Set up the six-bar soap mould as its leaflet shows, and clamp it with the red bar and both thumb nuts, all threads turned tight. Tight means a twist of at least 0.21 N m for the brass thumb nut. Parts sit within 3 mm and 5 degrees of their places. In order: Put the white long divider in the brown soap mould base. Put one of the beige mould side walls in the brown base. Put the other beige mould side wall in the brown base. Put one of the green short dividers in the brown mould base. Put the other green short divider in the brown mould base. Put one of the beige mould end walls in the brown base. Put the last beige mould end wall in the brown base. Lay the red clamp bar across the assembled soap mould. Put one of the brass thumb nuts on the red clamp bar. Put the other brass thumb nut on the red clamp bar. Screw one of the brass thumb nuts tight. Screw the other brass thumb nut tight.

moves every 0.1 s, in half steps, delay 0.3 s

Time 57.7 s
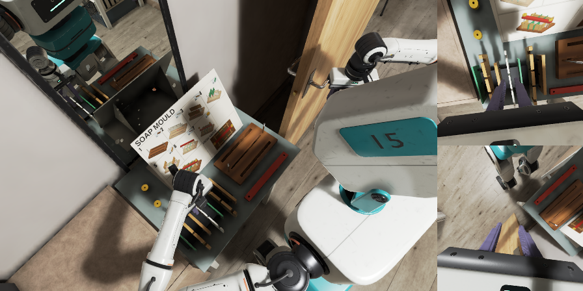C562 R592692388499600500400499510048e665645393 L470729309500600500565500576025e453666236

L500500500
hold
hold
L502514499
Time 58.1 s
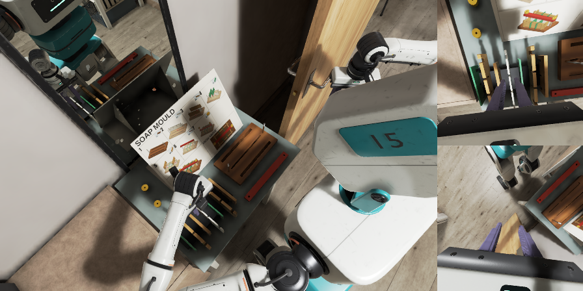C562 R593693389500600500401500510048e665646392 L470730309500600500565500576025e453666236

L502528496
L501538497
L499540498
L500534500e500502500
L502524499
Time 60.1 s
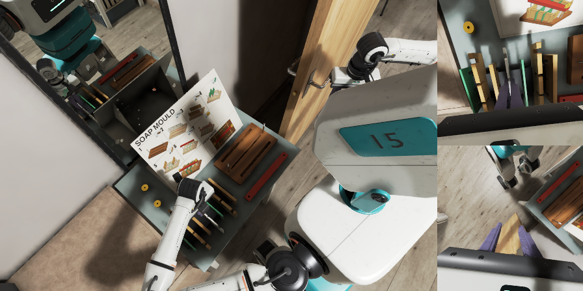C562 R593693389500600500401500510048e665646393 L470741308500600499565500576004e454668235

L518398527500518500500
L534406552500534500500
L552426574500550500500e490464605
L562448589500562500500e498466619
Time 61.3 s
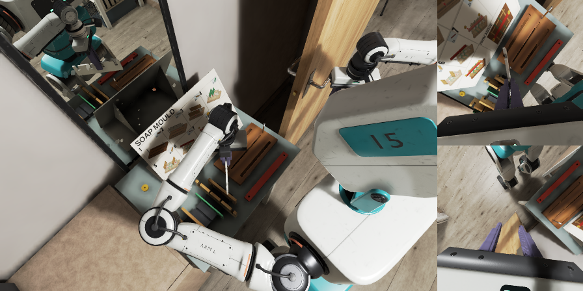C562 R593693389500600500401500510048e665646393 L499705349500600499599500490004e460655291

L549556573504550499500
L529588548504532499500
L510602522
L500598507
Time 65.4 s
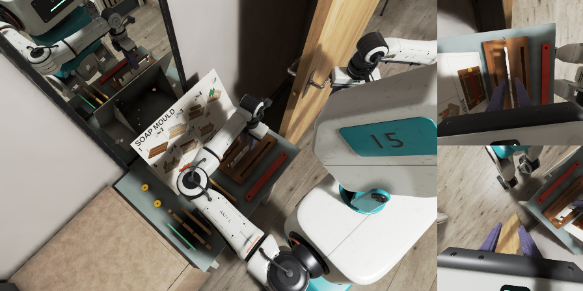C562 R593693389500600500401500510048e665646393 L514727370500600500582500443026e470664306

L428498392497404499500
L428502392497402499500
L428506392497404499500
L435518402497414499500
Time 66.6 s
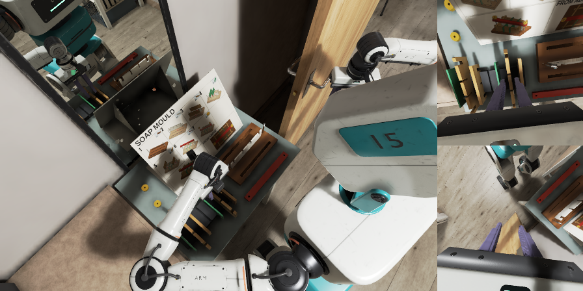C562 R593693389500600500401500510048e665646393 L482730323500600500564500577026e451668254

hold
L500522500
L499546498
L499552498e502516499
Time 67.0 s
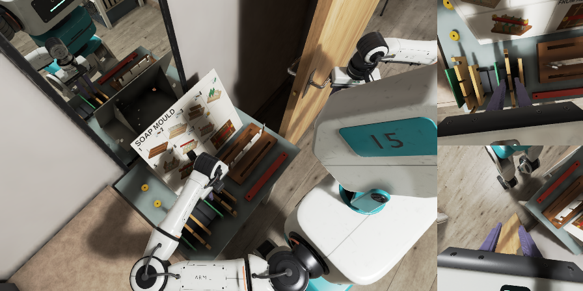C562 R593693389500600500401500510048e665646393 L482730322500600500564500576026e451668254

L500542500e499506496
L501524502e501506502
hold
hold
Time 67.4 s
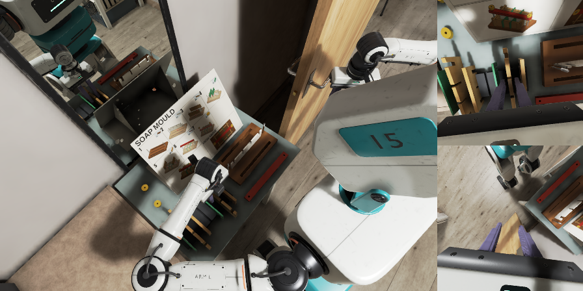C562 R593693389500600500401500510048e665646393 L482740322500600500565500576026e451671254

L500498500500500500474
hold
L500500500
hold
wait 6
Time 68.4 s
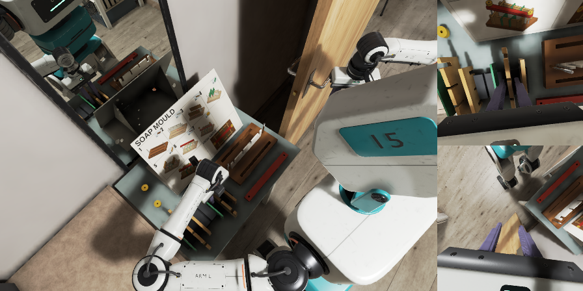C562 R593693389500600500401500510048e665646393 L482741322500600500565500576026e451671254

hold
hold
L500476500
L500448500
L502418506500506500500
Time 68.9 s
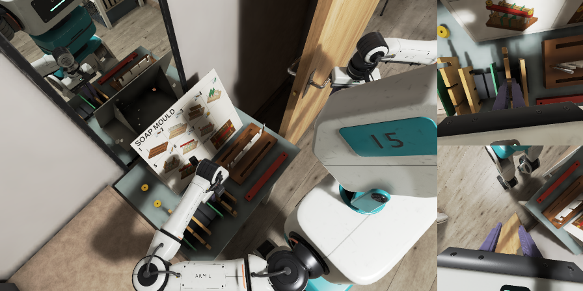C562 R593693389500600500401500510048e665646393 L482741322500600500565500576009e451671254

L508400519500514500500
L520412549500536500500
L533436579499560498500
L540462596499574498500
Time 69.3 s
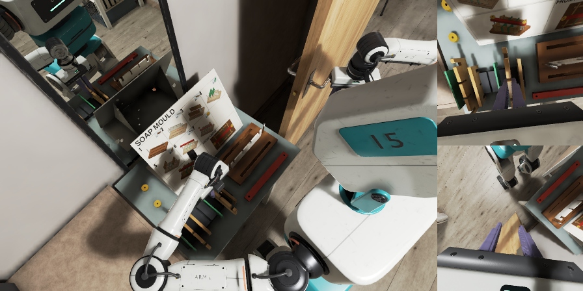C562 R593693389500600500401500510048e665646393 L483724324500600501568500573009e451665256

L542480602500576500500e528480607
L542492602503576501500e535484599
L540498600503576501500e540494593
L540504600503576501500e548504593
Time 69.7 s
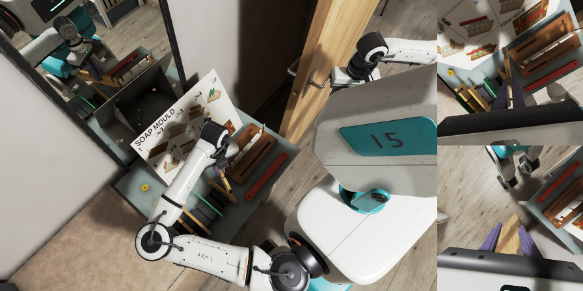C562 R593693389500600500401500510048e665646393 L491715344501600499596500530009e455660279

L542508602503576501500e555502586
L540522600503576501500
L539536594503572501500
L527562569503552501500
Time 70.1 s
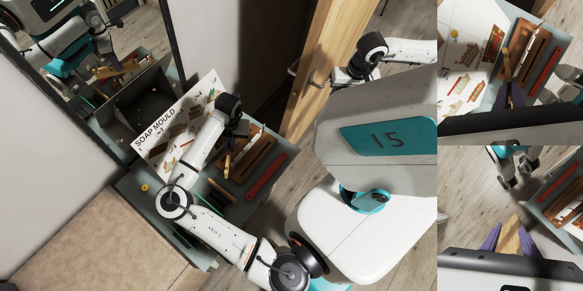C562 R593693389500600500401500510048e665646393 L500715366500600499596499472009e466660301

L514584539503528501500
L504576517504512499500
L499552506
L497528499
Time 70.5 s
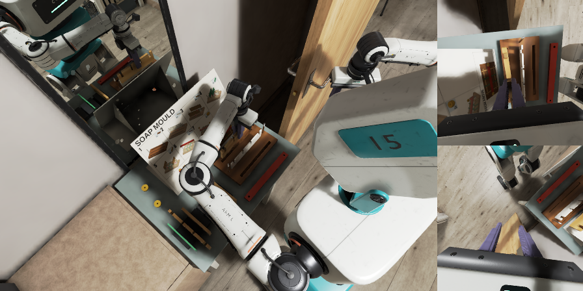C562 R593693389500600500401500510048e665647393 L507727381500600499577499437009e477665313

L499512498
L500504500
hold
hold
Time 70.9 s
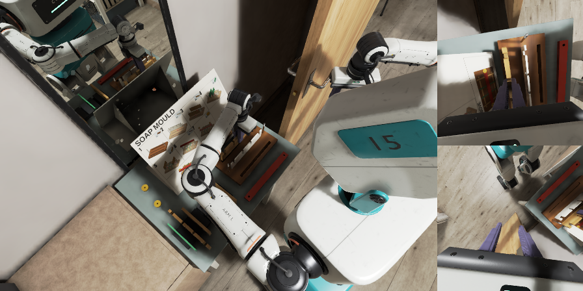C562 R593693389500600500401500510048e665647393 L507735381500600500576500435009e476669312

hold
L500500500
L499504498
L499506498
L500508500
L500510500
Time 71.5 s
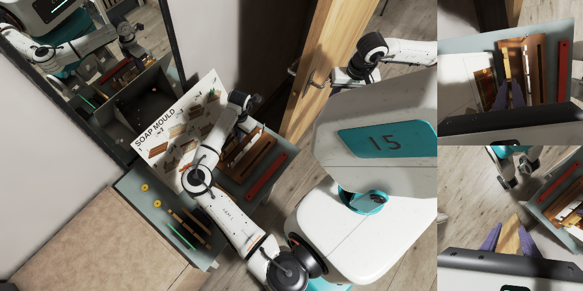C562 R593693389500600500401500510048e665647393 L507735381500600500576500435009e476669312

L500512500
L500512500
L500512500
L500508500
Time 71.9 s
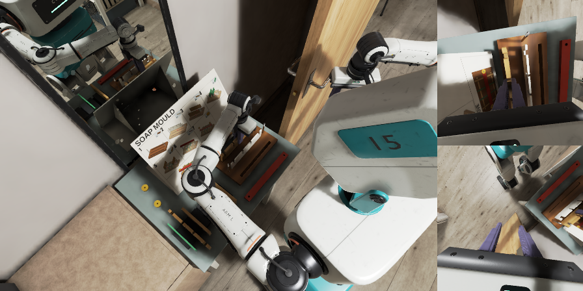C562 R593693389500600500401500510048e665647393 L507738381500600501576500435009e476671312

hold
L500500500
hold
hold
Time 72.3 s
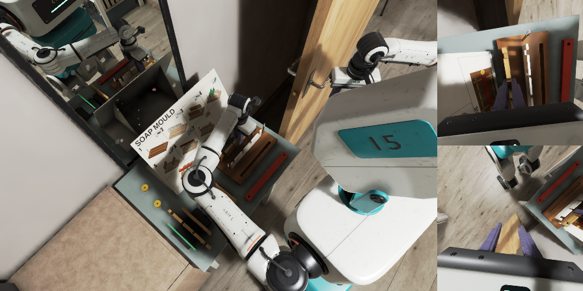C562 R593693389500600500401500510048e665647393 L506739381500600500576500435009e476671312

hold
hold
hold
L500500500500500500517
L500498500
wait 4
L500476500
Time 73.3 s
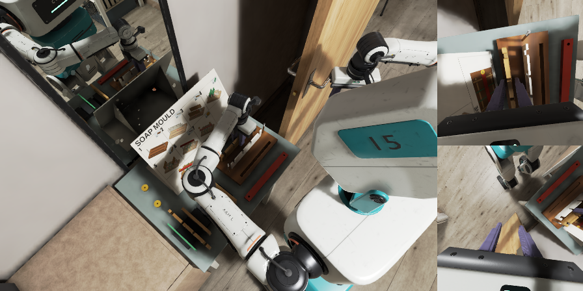C562 R593693389500600500401500510048e665647393 L507739381500600500576500435026e476671312

L498450497500498500500
L491428482500490500500
L479420461500480500500
L461436430500464500500
L446460404499450498500
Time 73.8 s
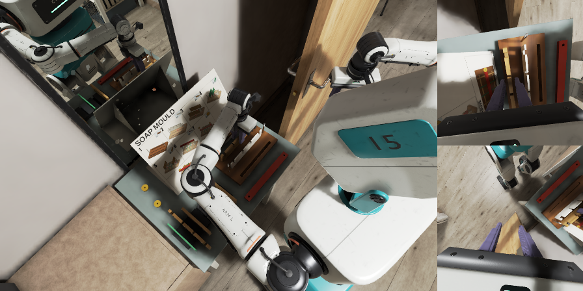C562 R593693389500600500401500510048e665647393 L506729380500600500578500438026e475666311

L439480390499444498500
L436492386497442499500
L437500388497442499500
L437502388497442499500
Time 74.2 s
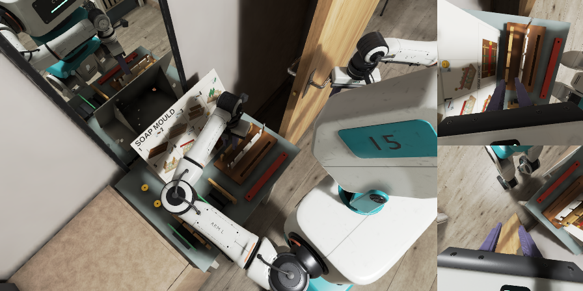C562 R593693389500600500401500510048e665647392 L495719361500600502595500468026e461662293

L438502385497442499500
L438502385497442499500
L436502386497442499500
L436502386497442499500
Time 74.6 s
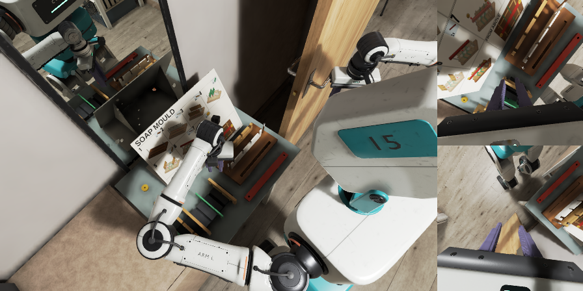C562 R593693389500600500401500510048e665647392 L481718336500600501599500511026e452663267

L437506388499442498500
L440512391499442498500
L447528403497450499500
L457540425497462499500
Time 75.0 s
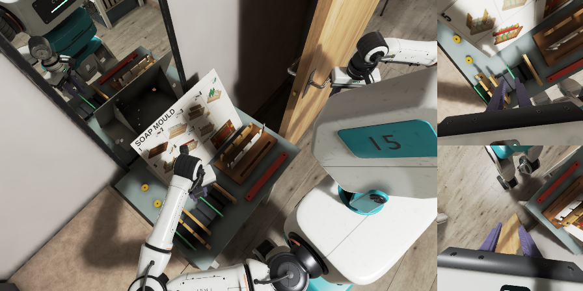C562 R593693389500600500401500510048e665647392 L467719311500600502585499553026e453665238

L476544456497478499500
L491538482498490501500
L497524495
L497512499
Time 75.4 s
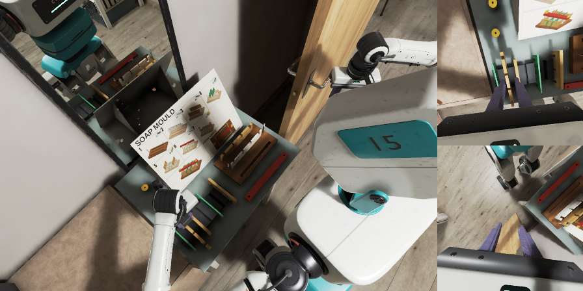C562 R593693389500600500401500510048e665647392 L458726295501600501566499575026e460667219

hold
hold
hold
L500522500
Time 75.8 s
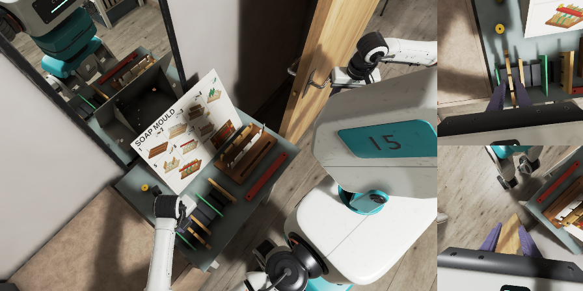C562 R593693389500600500401500510048e665647393 L458730294500600500565500576026e460667219

L502546499
L502552499
L500542500
L500524500
hold
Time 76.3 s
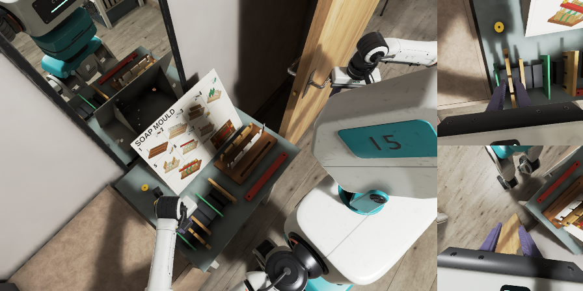C562 R593693389500600500401500510048e665647393 L458737294500600500565500576026e460668219

hold
L500498500500500500474
L498500501
hold
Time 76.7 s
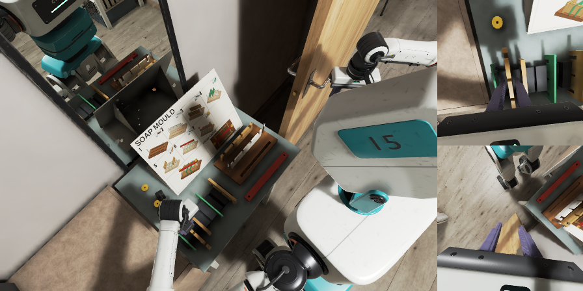C562 R593693389500600500401500510048e665647393 L458741294500600500565500576026e460669219

hold
hold
hold
L502476499
